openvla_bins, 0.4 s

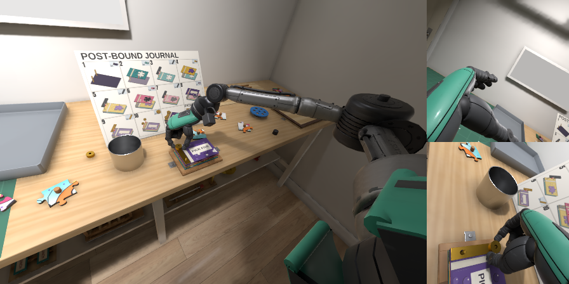R -115 12 558, -14 76 63, -99 -13 -6, 10, tips 17 29 125, 15 66 125, 7 44 70, -10 41 63, -21 41 56. L -487 137 -33, 14 -51 85, 82 54 19, 96, tips 15 12 123, 21 -106 124, 4 -106 125, -13 -107 122, -28 -104 102. Base. Head -37 29. Camera 439, 15 -75 -64

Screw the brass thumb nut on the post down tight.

128 128 128 128 128 128 15 114 133 128 140 123 128 128 128 128 128 128 128 128 128 128 128 128 128 128 128 128 255 128 128 128 128 128 128 128 128 128 128 128 128 128 128 128 128 128 128 128 128
